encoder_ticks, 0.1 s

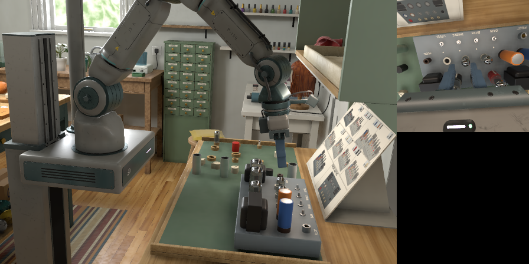R joints 6 29 -10 102 12 40 -25, 592 -125 152, 18 0 -98, 2 -100 0, 30. Torso joints 568. Base. Camera 545 -1118 496, -16 95 -28, 98 17 4
2121,2383,1931,3205,2189,2501,1761,30,568,0,0,2048

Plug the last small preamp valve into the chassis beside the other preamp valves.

2071,2312,1917,3222,2160,2554,1819,30,568,0,0,2048
